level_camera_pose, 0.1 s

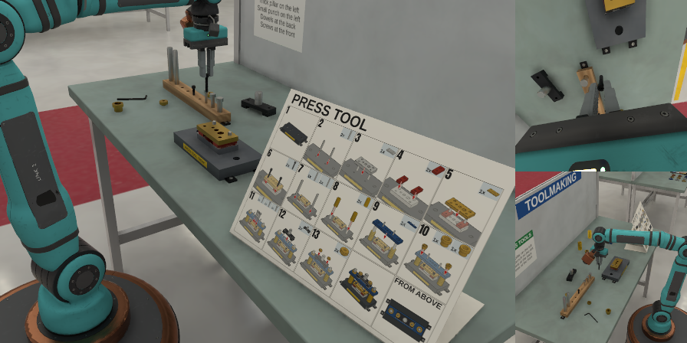R -131 384 1275, -1 100 1, -83 0 -55, 12. Base. Camera 1418, 1 48 88, 100 -3 0
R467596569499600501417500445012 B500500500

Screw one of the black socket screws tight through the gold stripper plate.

R472597547500600500417500445000
